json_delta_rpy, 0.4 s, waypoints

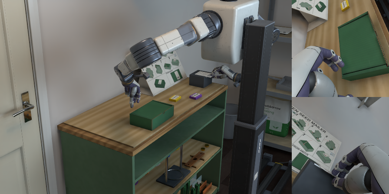R 314 -478 87, 89 1 -46, 46 0 89, 1, tips 15 38 126, 24 54 126, 7 54 126, -10 40 66, -21 39 60. L 379 300 153, -2 5 -100, -32 95 6, 57, tips 15 -11 124, 24 -83 125, 6 -83 125, -10 -40 66, -22 -39 59. Base. Camera -677 1732 903, 53 -76 -38, -82 -57 0

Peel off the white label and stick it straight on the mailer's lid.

{"right": {"position": {"x": 1.2, "y": 0.0, "z": 0.0}, "grip": 0.00, "thumb": {"thumb_x": 1.0, "thumb_y": 8.7, "thumb_z": -4.1}, "index": {"index_x": -1.3, "index_y": -6.9, "index_z": -2.2}, "middle": {"middle_x": -1.0, "middle_y": -8.1, "middle_z": -2.9}, "ring": {"ring_x": 0.0, "ring_y": 0.0, "ring_z": -4.3}, "little": {"little_x": 1.2, "little_y": 0.0, "little_z": -4.0}}, "left": {"position": {"x": 0.6, "y": 0.0, "z": -0.3}, "grip": 0.59, "thumb": {"thumb_x": 0.2, "thumb_y": 0.5, "thumb_z": 0.0}, "index": {"index_x": -0.3, "index_y": 0.3, "index_z": 0.2}, "middle": {"middle_x": 0.1, "middle_y": -0.6, "middle_z": 0.2}, "ring": {"ring_x": 0.0, "ring_y": 0.0, "ring_z": -0.4}, "little": {"little_x": 0.8, "little_y": -0.6, "little_z": 0.2}}, "base": {"forward": 0.0, "left": 0.1, "turn_left": 0.0}}
